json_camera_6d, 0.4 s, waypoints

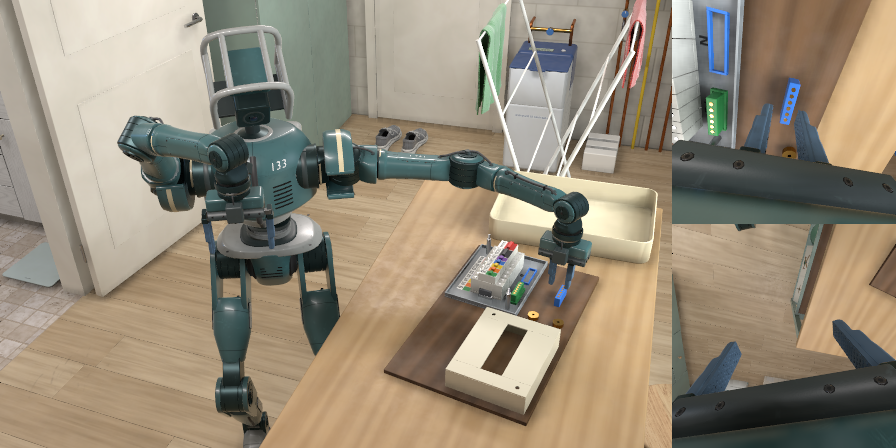R -193 41 1503, 5 84 53, 100 -8 2, 110. L 545 139 1790, 4 84 53, 85 25 -46, 28. Base. Camera 1173, -5 -84 -53
{"right": {"position": [-0.193, 0.041, 1.503], "rotation": [-0.061, -0.530, 0.846, 0.997, -0.079, 0.023], "gripper": 0.110}, "left": {"position": [0.545, 0.139, 1.790], "rotation": [0.527, -0.471, 0.707, 0.849, 0.254, -0.464], "gripper": 0.028}, "base": [0.000, 0.000, 0.000]}

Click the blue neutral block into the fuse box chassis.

{"right": {"position": [-0.193, 0.041, 1.503], "rotation": [-0.061, -0.530, 0.846, 0.997, -0.079, 0.023], "gripper": 0.110}, "left": {"position": [0.551, 0.140, 1.790], "rotation": [0.526, -0.475, 0.705, 0.849, 0.247, -0.468], "gripper": 0.028}, "base": [0.000, 0.000, 0.000]}
